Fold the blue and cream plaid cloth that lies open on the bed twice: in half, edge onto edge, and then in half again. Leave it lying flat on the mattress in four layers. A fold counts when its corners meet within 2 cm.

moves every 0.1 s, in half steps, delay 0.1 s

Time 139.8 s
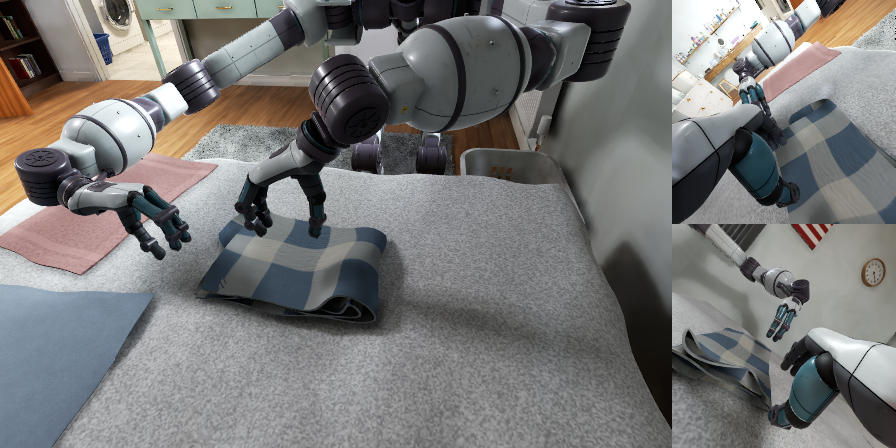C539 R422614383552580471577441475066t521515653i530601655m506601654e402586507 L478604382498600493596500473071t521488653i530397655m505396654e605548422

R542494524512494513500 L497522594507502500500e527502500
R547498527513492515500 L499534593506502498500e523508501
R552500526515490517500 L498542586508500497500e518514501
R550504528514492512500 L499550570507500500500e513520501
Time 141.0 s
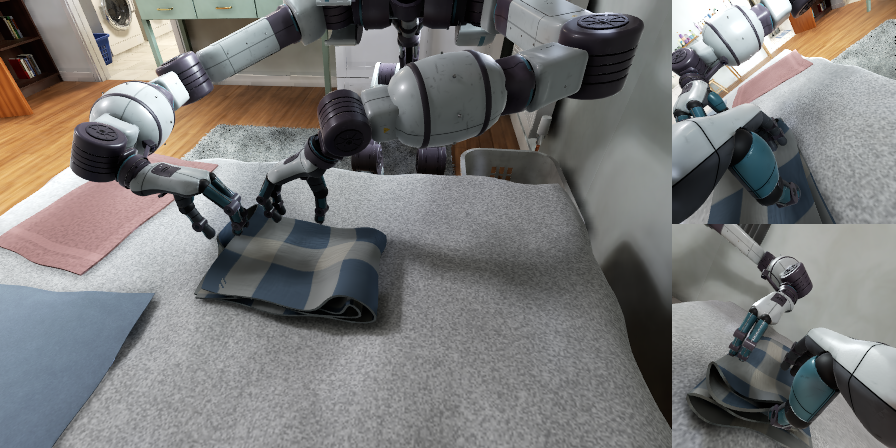C539 R443616394540591488587458474066t521515653i530601655m506601654e397583515 L477624414500600500596500471071t521488653i530397655m505396654e611555422

hold
hold
hold
hold
R502500499
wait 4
L500502500
L500504500
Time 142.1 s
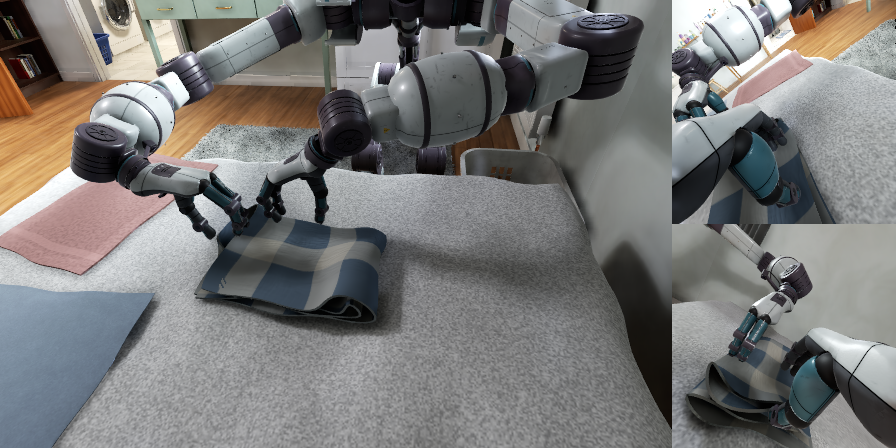C539 R443616394540591488587458474066t521515653i530601655m506601654e397583514 L477624414500600500596500471071t521488653i530397655m505396654e611555422

L500506500
hold
L500504500
L500504500
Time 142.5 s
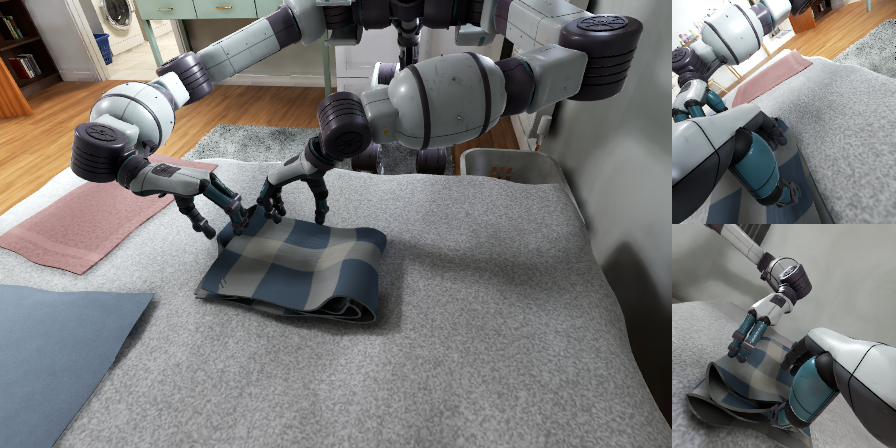C539 R443616394540591488587458474066t521515653i530601655m506601654e397583514 L477625413500600500596500471071t521488653i530397655m505396654e611556422

L501506502
hold
L500504500
hold
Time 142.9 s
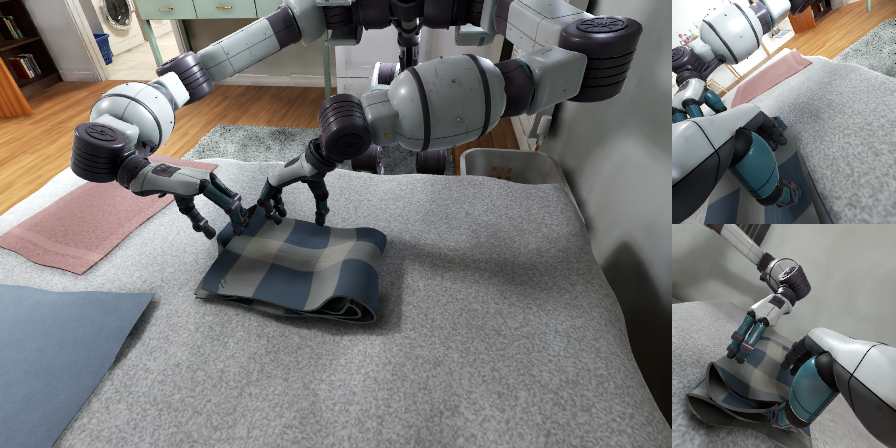C539 R443616394540591488587458474066t521515653i530601655m506601654e397583514 L477626414500600500596500471071t521488653i530397655m505396654e611556422

L500502500
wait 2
L500502500
hold
L500504500
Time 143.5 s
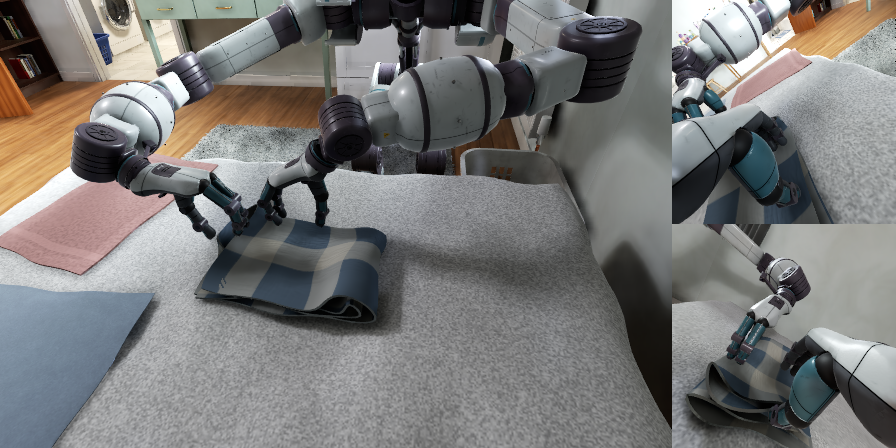C539 R443616394540591488587458474066t521515653i530601655m506601654e397583514 L477627414500600500596500471071t521488653i530397655m505396654e611557422

L500504500
L500506500
hold
L500504500
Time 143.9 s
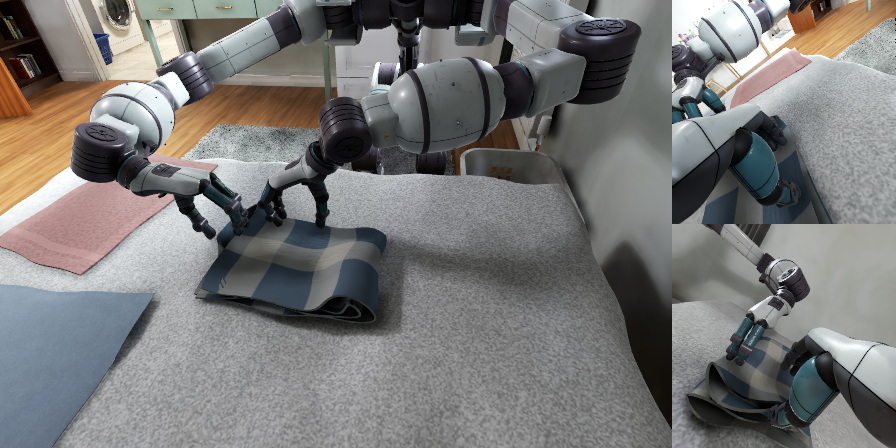C539 R443616394540591488587458474066t521515653i530601655m506601654e397583514 L477628414500600500596500471071t521488653i530397655m505396654e611557422

L500504500
L500506500
hold
L500504500
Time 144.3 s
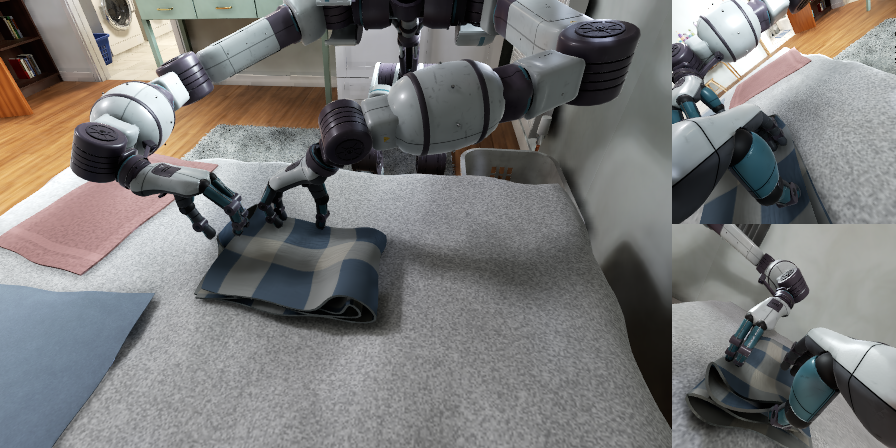C539 R443616394540591488587458474066t521515653i530601655m506601654e397583514 L477629414500600500596500471071t521488653i530397655m505396654e611558422

L500504500
L500504500m501500500
hold
hold
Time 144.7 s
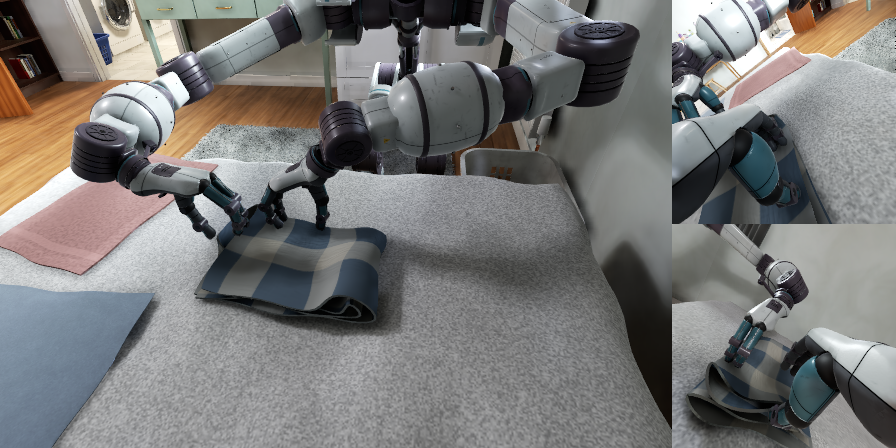C539 R443615394540591488587458474066t521515653i530601655m506601654e397583514 L477629414500600500596500471071t521488653i530397655m506397654e611558422

R509492498 L500502500
R520486497 L500504500
R526492495
R525504497e500498497
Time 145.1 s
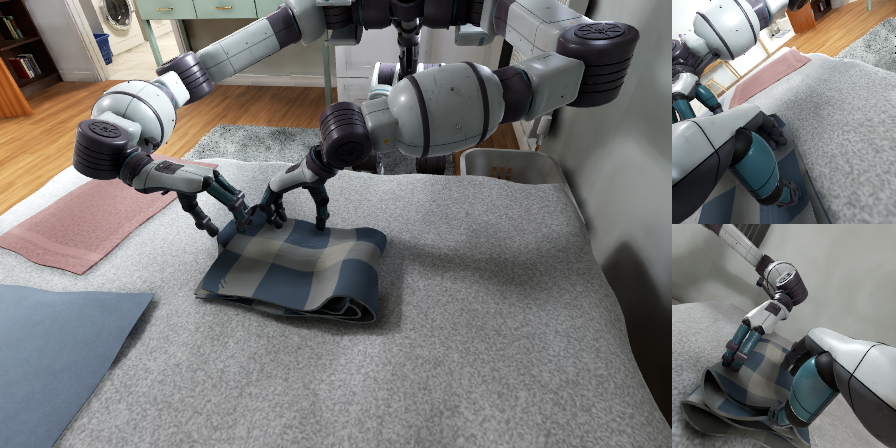C539 R446614394540591488587458474066t521515653i530601655m506601654e397583514 L477630414500600500596500471071t521488653i530397655m506396654e611559422

R517518500
R508528501 L500504500
R503532498 Lm500500501
R502528493
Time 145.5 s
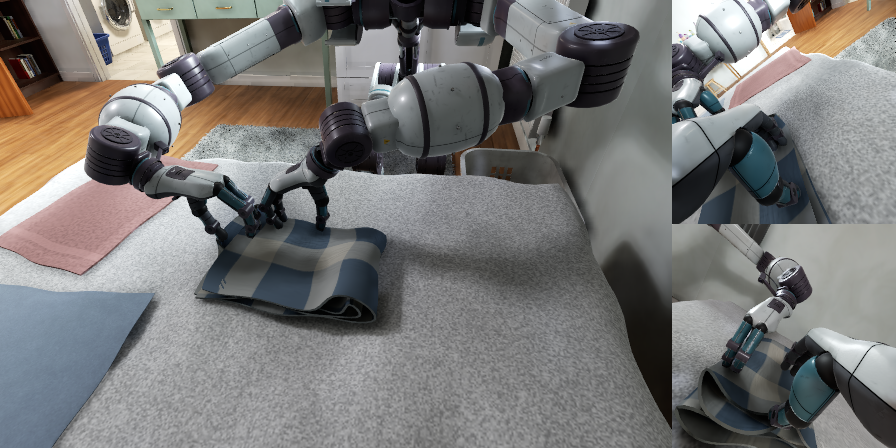C539 R449619394540591488587458474066t521515653i530601655m506601654e398585514 L477630414499600500596501471071t521488653i530397655m506397654e611559422

R506522488
R509514486 Lm499500500
R511508482 L500504500
R509504478
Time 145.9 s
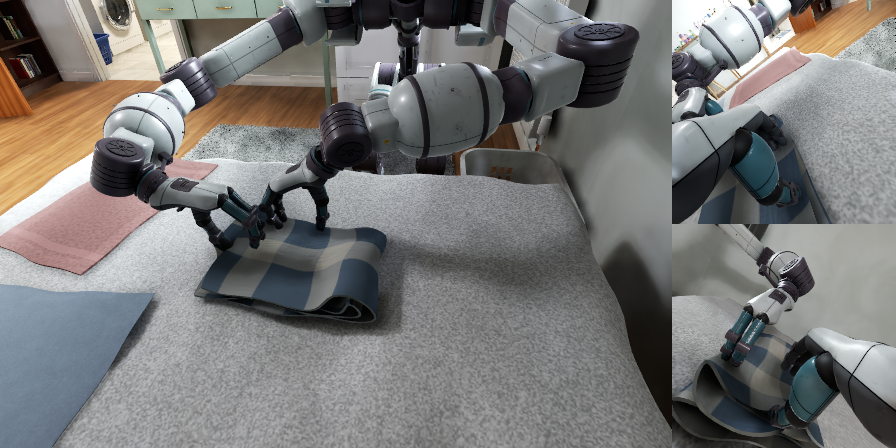C539 R451622391541591488587458474066t521515653i530601655m506601654e400587511 L477630414499600500596501471070t521488653i530397655m506397654e611559422

hold
R501500494
L500504500
Lm500500501
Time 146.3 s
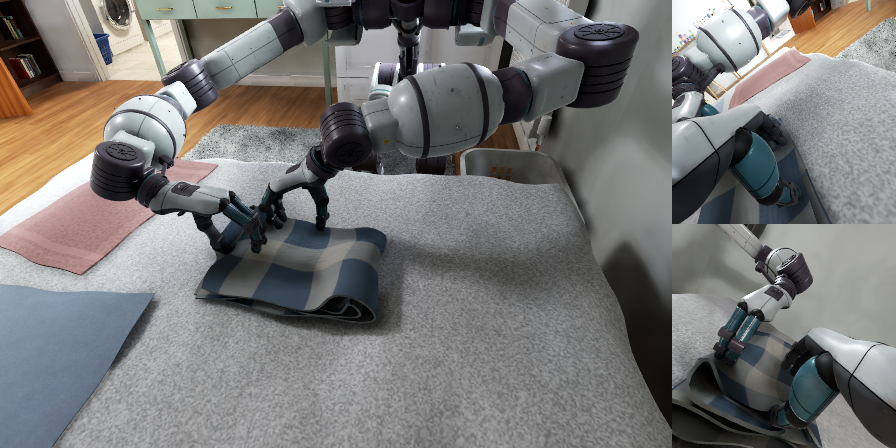C539 R451622389540591488587458474066t522515653i530601655m506601654e401587509 L477630414499600500596501471070t521488653i530397655m505397654e611559422

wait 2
Lt501499500m501500500
hold
L500506500
hold
L500504500
hold
Rt499499500
hold
R495502494
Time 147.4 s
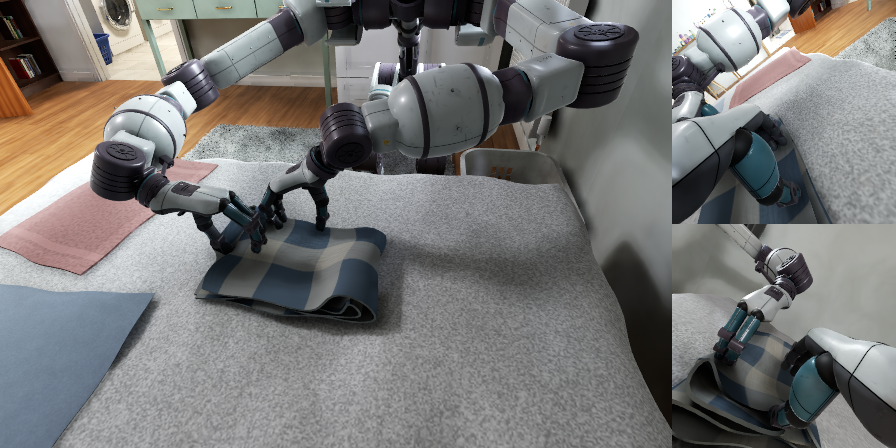C539 R451622389540591488587458474066t521515653i530601655m506601654e401587509 L477630414499600500596501471070t522487653i530397655m506397654e611559422

R492504486
R491504482 Lt500499501m500499501
R493504480e510492480
R493502480
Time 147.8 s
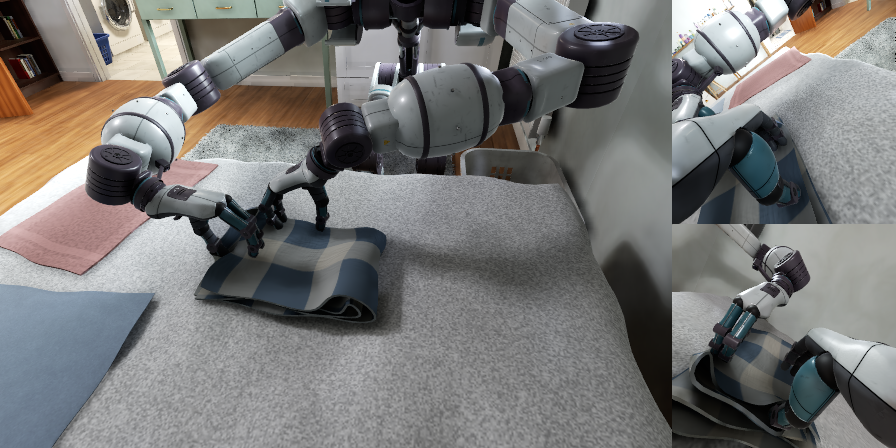C539 R450623385541591488587458474066t521514653i530601655m506601654e403587506 L477630414499600500596501471070t522487654i530397655m506397655e611559423

R495502479 Lm499499500
R495504479t499500500 Lt500501500m499500500
R495502479 L500506500t500498500i500503500m500502500
R498500487 Lt500494499i499505500m500503500
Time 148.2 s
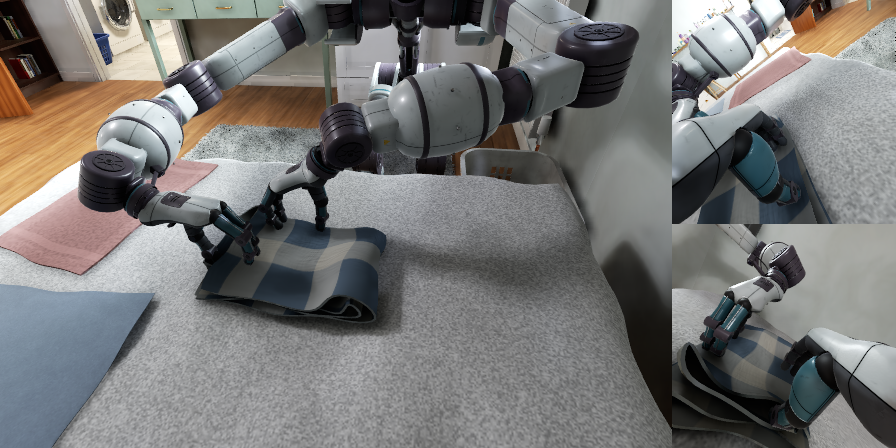C539 R448623381541591488587458474067t521514653i530601655m506601654e406586501 L477630414499600500596501471070t521487654i530397655m506397654e611559423

Rt500501500 Lt500491499i499506500m500504500
hold
Rt501500500 Li500504500m500505500
Lt500499500m500506500
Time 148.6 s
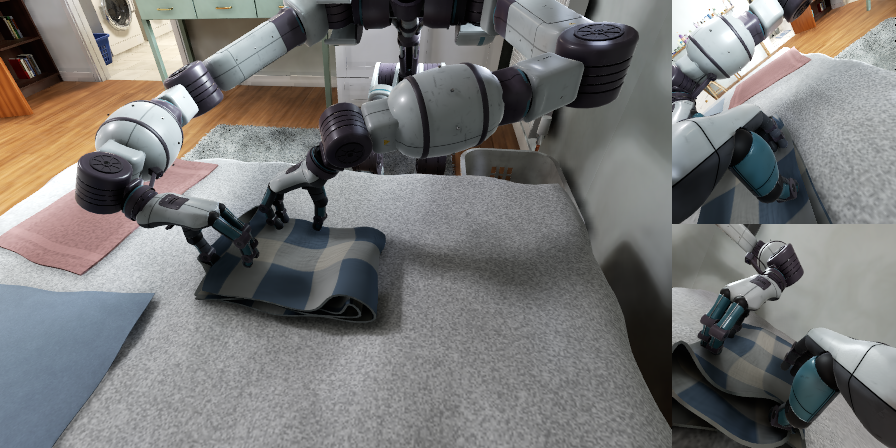C539 R448623380541591488587458474066t521515653i530601655m506601654e406586500 L477630414499600500596501471058t522480653i529403655m506399654e611559423

hold
Lm500505500
Lt500499500i500501500
hold
Lt500499500
R497500492 Lm500504500
R494500485 Lt499500500
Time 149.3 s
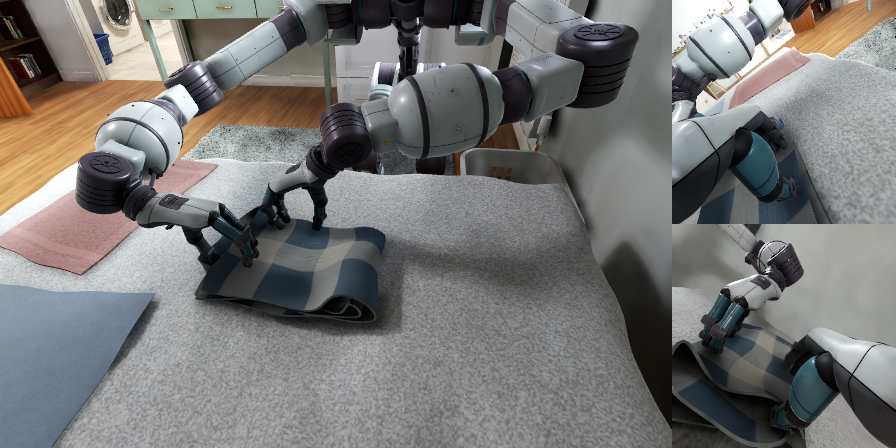C539 R448623380540591488587458474066t522514653i530601655m506601654e407586500 L477630414499600500596501471056t521480653i529405655m505402654e611559423

R493500478 Lt500500499
R492500476 Lt500499500
R491500474
R489500476 Lt500500501
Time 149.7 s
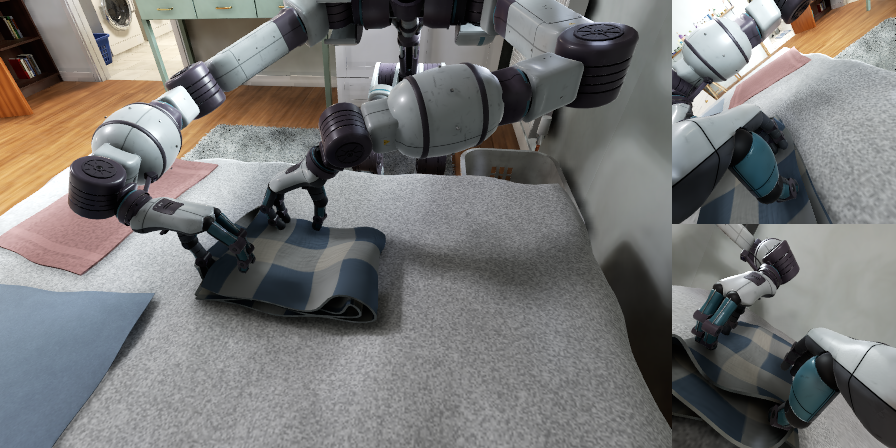C539 R447623376541591488587458474066t522514653i530601655m506601654e410585495 L477630414499600500596501471055t521480653i529406655m505403655e611559423

R492500476
R489500478
R493500483
hold
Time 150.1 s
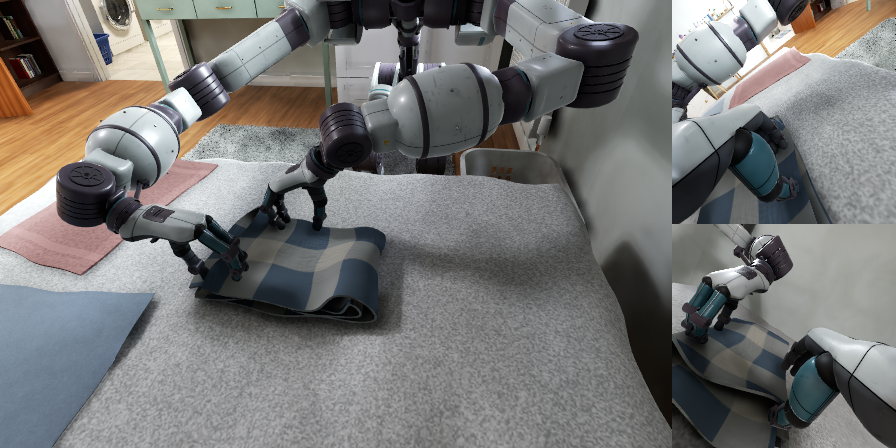C539 R445623371541590488587457474066t522514653i530601655m506601654e414584489 L477630414499600500596501471056t521480654i529406655m505404655e611559423

R499502498
hold
hold
hold
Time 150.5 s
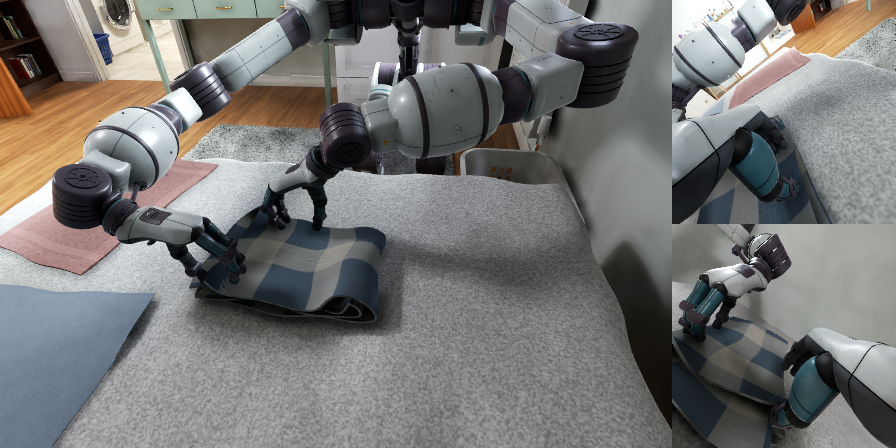C539 R444623371541591488587458474066t522514653i530601655m506601654e414584489 L477630414499600500596501471056t521480654i529406655m505404655e611559423

R500500500
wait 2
R502500506498498497500
R507498512498498494500e489504515
R509498516497500492500e484508522
R509498516497500490500
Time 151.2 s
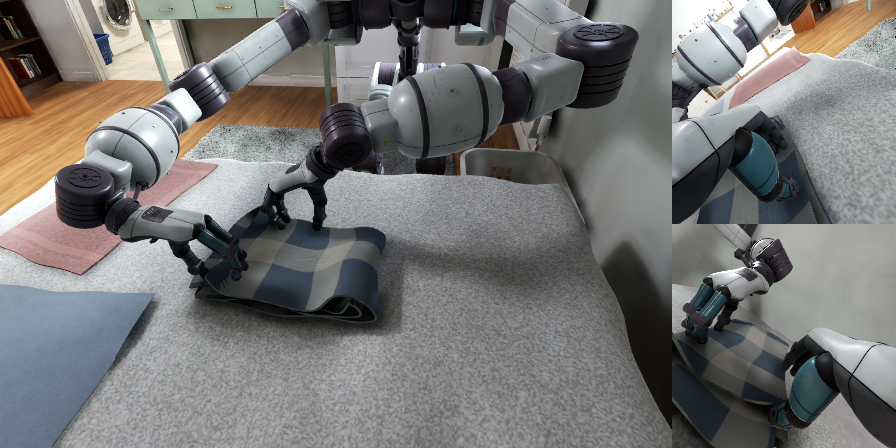C539 R446622373543589487586455475067t522514653i530601655m506601654e412585492 L477630414499600500596501471055t521481654i529406655m505404655e611559423

R508500514497500490500
R508502511498500491500
R510498510497500492500
R509498508498500494500 L502504499
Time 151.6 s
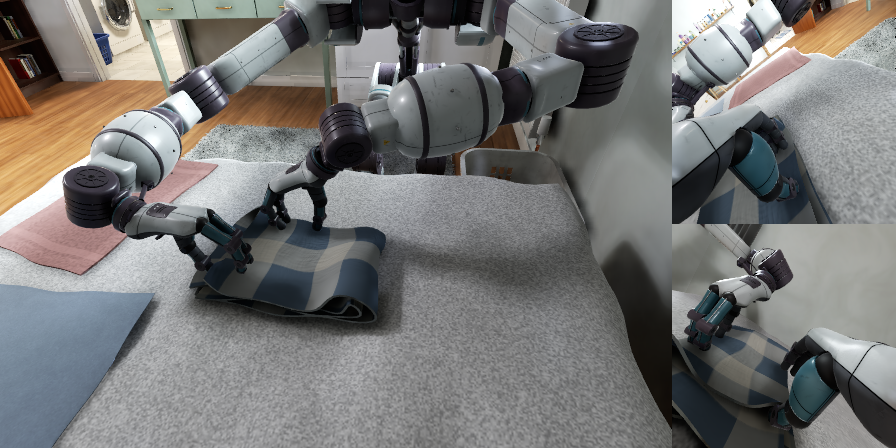C539 R448622375549586485582448476067t522514653i530601655m506601654e411588496 L477630414499600500596501471055t521481654i529406655m505404655e611559423

R504500505
R503500500
R502500499
hold
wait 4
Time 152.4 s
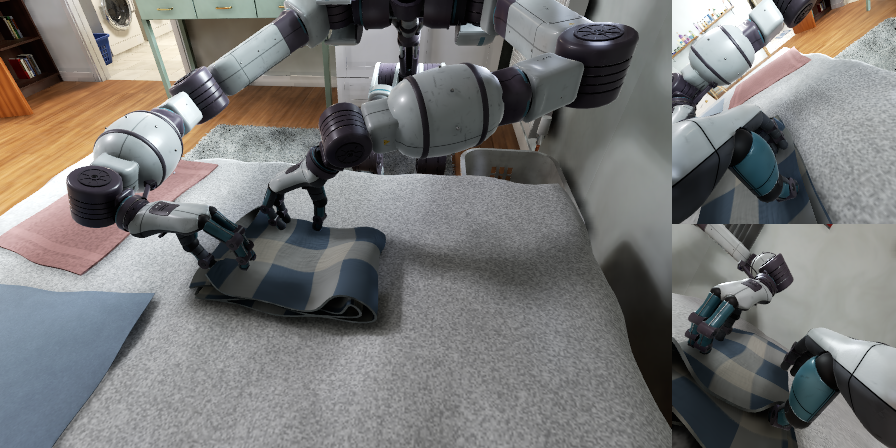C539 R449621376550585485582447476067t522514653i530601655m506601654e410589496 L477630414499600500596501471055t521481654i529406655m505404655e611559423

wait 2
R499502498t500501500i500499500
R497504500502500499500t500504500i500496500m500496500
R496504501t500505500i500495500m500495500
R496504501t500505500i500495500m500495500
R494504502t500504500i500495500m500495500
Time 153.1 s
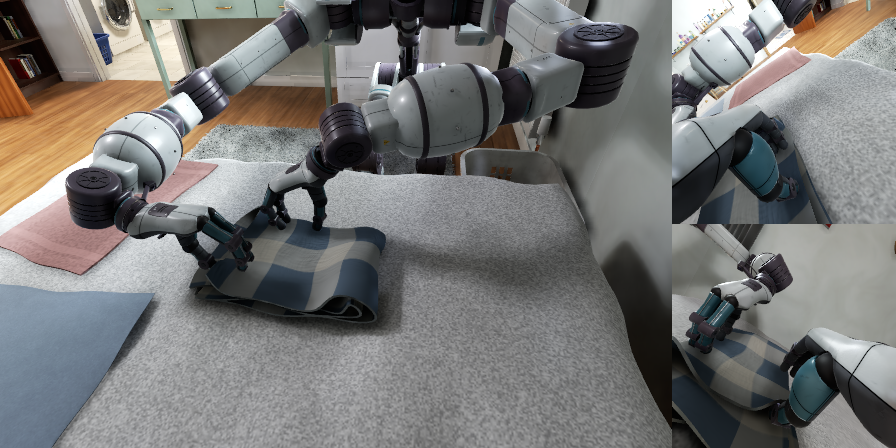C539 R448622376551585485581447476058t522518653i530597655m506597654e411589496 L477630414499600500596501471055t521481654i529406655m505404655e611559423

R494506502t500504500i500494500m500495500
R493506500t500504500i500495500m500495500
R496504501t500504500i500495500m500495500
R496502501t500504500i500496500m500495500
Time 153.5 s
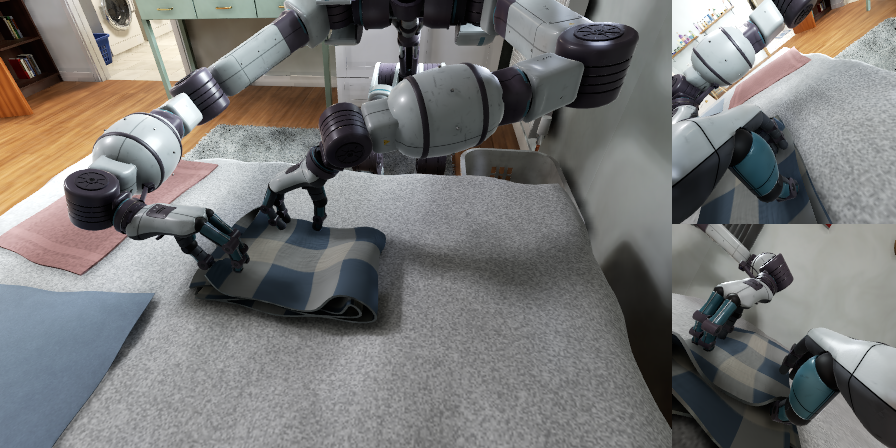C539 R447623377551585485581447476047t522523653i530590655m506591654e411589496 L477630414499600500596501471055t521481654i529406655m505404655e611559423

R496504501t500504500i500495500m500495500
R496504501t499504500i500496500m500496500
R496504501t499505500i500495500m500496500
R494504502t500505500i500496500m500496500
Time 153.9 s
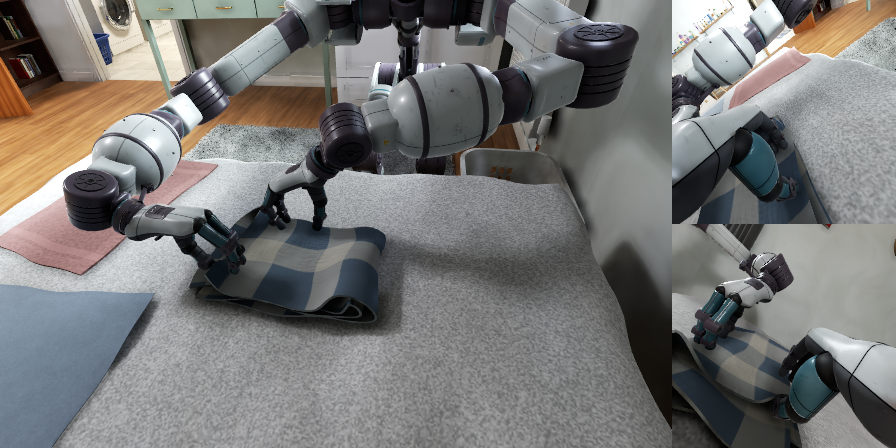C539 R446624377551585485581447476037t521527653i530585655m506585654e411589496 L477630414499600500596501471055t521481654i529406655m505404655e611559423

R494504502t500505500i500495500m500495500
R496504501t500505500i500496500m500495500
R496504501t500505500i500495500m500495500
R496504501t500505500i500496500m500496500
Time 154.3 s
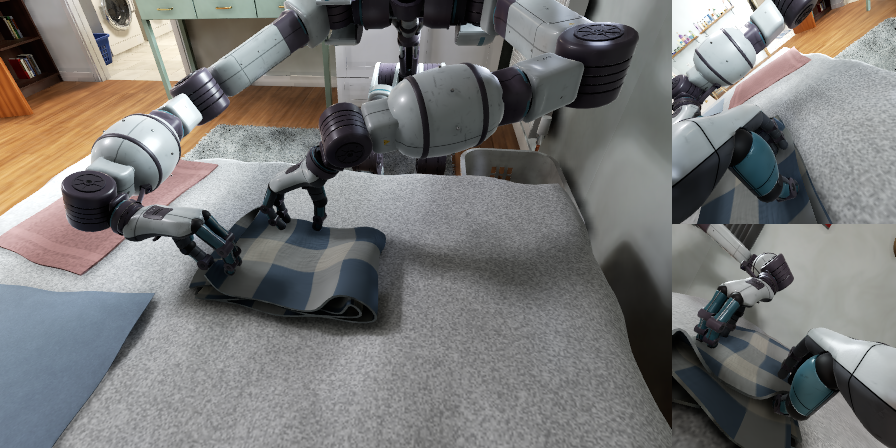C539 R445624377551585485581447476026t521533654i530580655m506579654e411590496 L477630414499600500596501471055t521481654i529406655m505404655e611559423

R494504502t500505500i500495500m500496500
R494504502t500505500i500496500m500496500
R494504502t500505500i500495500m500495500
R494504499t500506500i500496500m500495500
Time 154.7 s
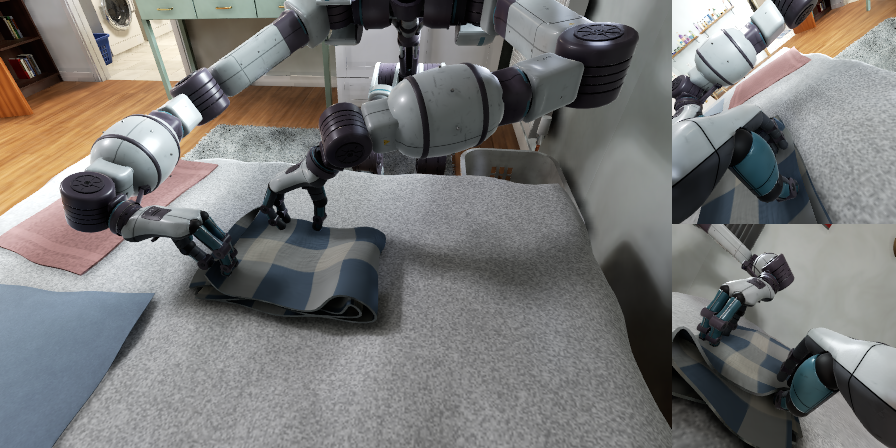C539 R443625378551585485581447476015t522539654i530574655m506574654e411590497 L477630414499600500596501471055t521481654i529406655m505404655e611559423

R494502499t500506500i500495500m500495500
R496500501t500506500i500493500m500495500
R494500502t500506500i500493500m500495500
Rt500506500i500492499m500495500
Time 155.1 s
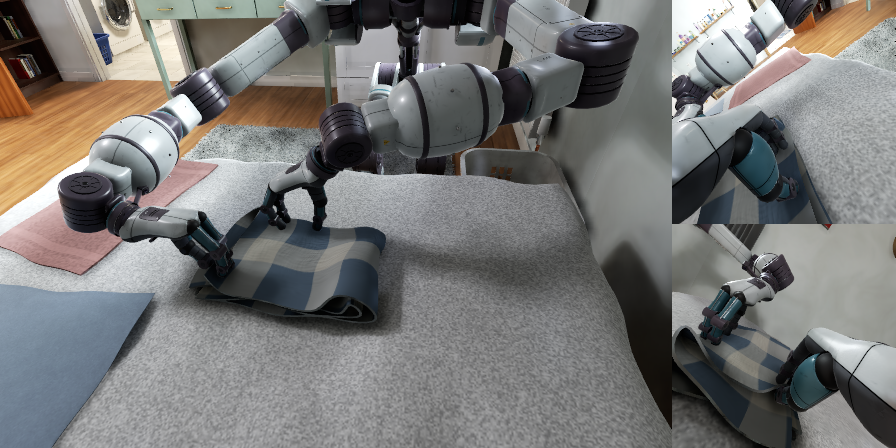C539 R442625378551585485581447476004t522545654i530569656m506568655e411590497 L477630414499600500596501471055t521481654i529406655m505404655e611559423

Rt500507499i500491498m500495500
Rt500503499i500495499m500494500
Rt500509498i500493498m500498499
Rt501517495i499488496m500497497
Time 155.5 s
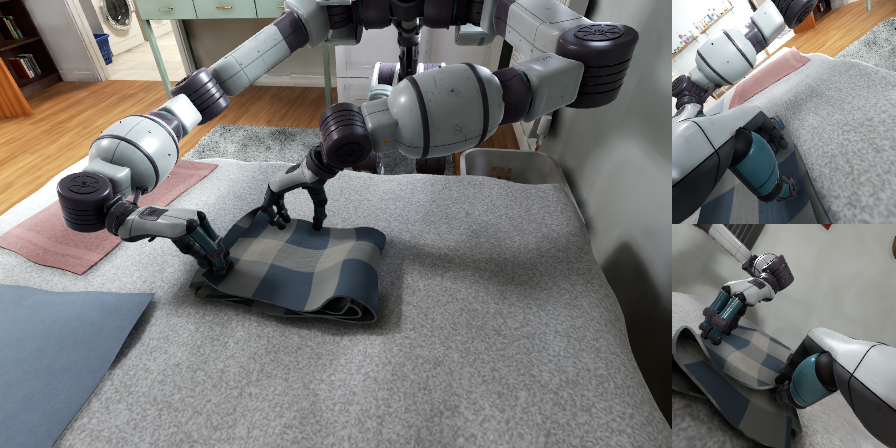C539 R442625378551585485581447476002t521543655i530567656m506564655e411590497 L477630414499600500596501471055t521481654i529406655m505404655e611559423

Rt502524492i499485494m501495496
Rt502525492i499483494
R500502500t502524492
hold
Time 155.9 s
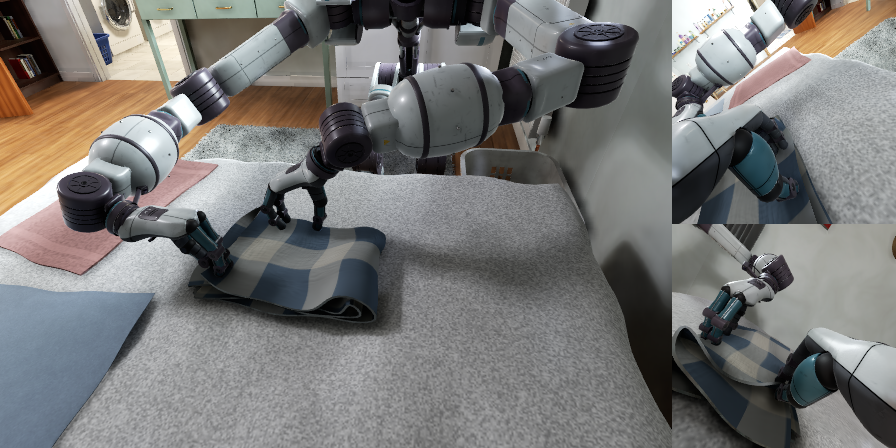C539 R442625378551585485581447476000t522546655i531566656m506564654e411590497 L477630414499600500596501471055t521481654i529406655m505404655e611559423

hold
Ri498484494
hold
hold
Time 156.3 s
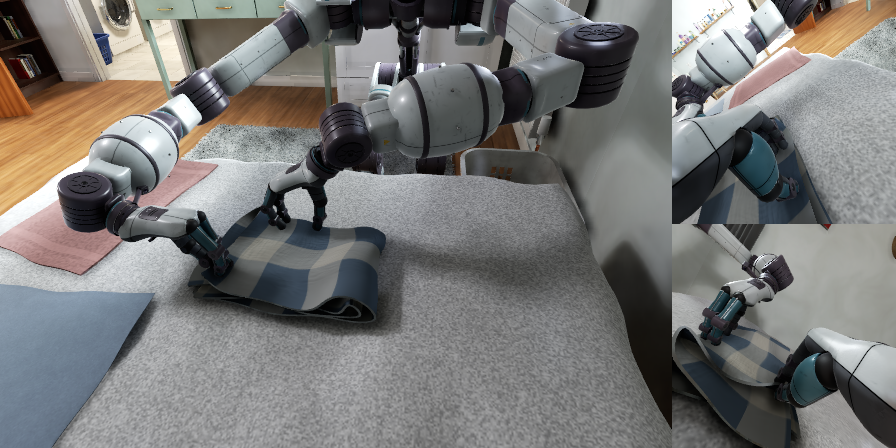C539 R442625378551585485581447476000t522546655i531566656m506564654e411590497 L477630414499600500596501471055t521481654i529406655m505404655e611559423

R500496500
R500490500
R497486500e494488502
R493488500e494486502 Li500501500
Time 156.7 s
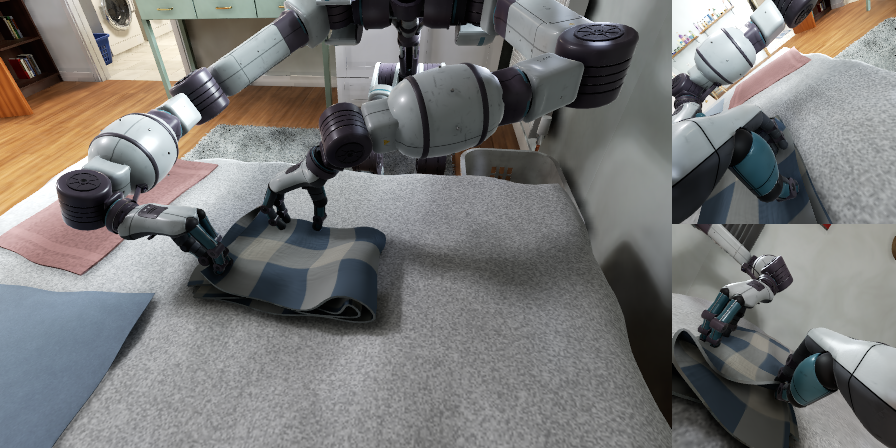C539 R442623378551585485581447476000t522547655i531566656m506564654e410589497 L477630414499600500596501471055t521481654i529406655m505404655e611559423

R487490502
R484492505
R482496506 Lt500499500
R483498507
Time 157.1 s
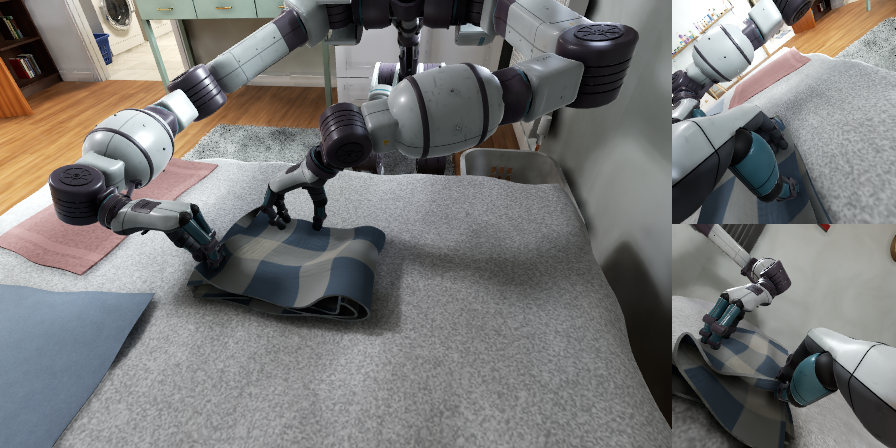C539 R439621379551585485581447476000t522547654i531566656m506564654e409587498 L477630414499600500596501471055t521480654i529406655m505404655e611559423

R486500505
R491500504 Lm500503500
R496500501
hold
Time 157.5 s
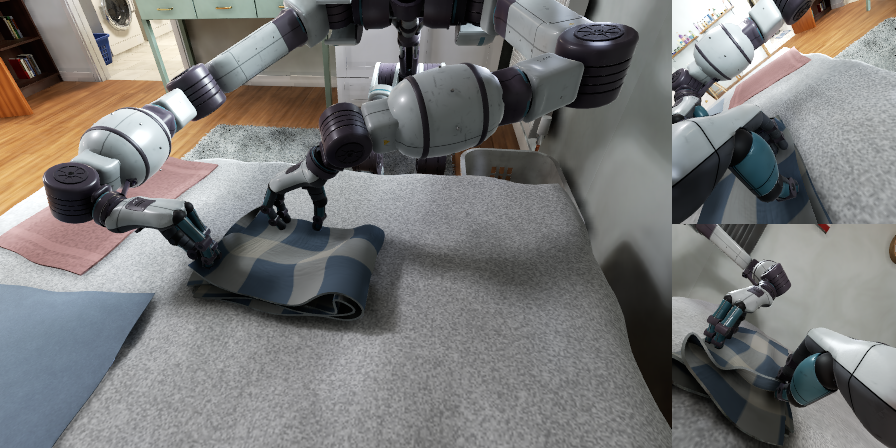C539 R437621380551585485581447476000t522547654i531566656m506564654e408587498 L477630414499600500596501471055t521480654i529406655m505404655e611559423

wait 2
Lm500502500
Lt500501500i500497500m500499500
Lt500502500i500495500m500497500
Lt500503500i500495500m500496500
Lt500503499
Lm500496500
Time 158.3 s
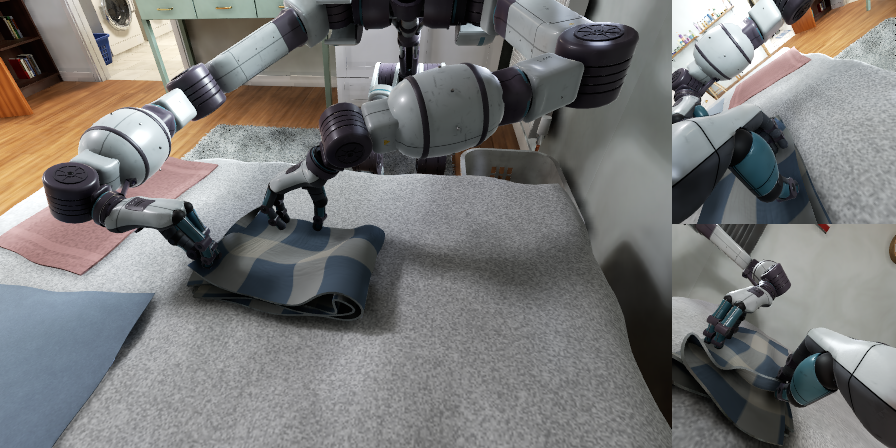C539 R437621380551585485581447476000t522547654i531566656m506564654e408587498 L477630414499600500596501471059t521482654i529402655m505403654e611559423

Lt500503500
Lt500501500m501497501
Lt501505500i500497500m501494501
Lm501493502
Lt501505500i500497500m500492501
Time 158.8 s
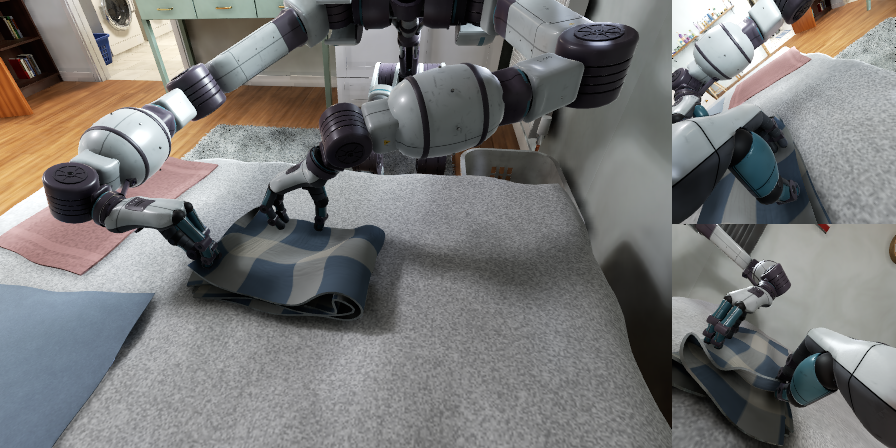C539 R437621380551585485581447476000t522547654i531566656m506564654e408587498 L477630414499600500596501471064t521485653i530400655m506400654e611559423

Lt500502500i500499500m500495501
L500502500t500505500i500497500m500492501
hold
L498498501m499492501
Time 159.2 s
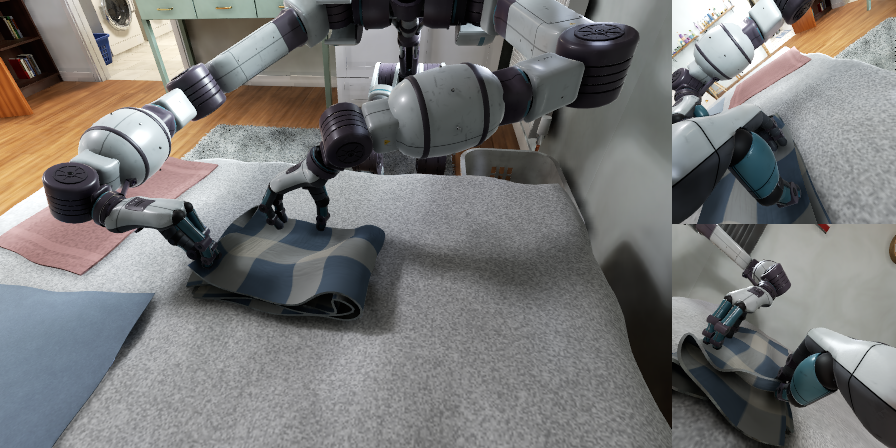C539 R437621380551585485581447476000t522547654i531566656m506564654e408587498 L477630413499600500596501471074t522490653i530396655m506395655e611559423

L498492501t500501500
L498484501t500498500m499496500
L500474500t500495500i500502500m500502499
L497462500t500490500i500505500m500506499e499474498
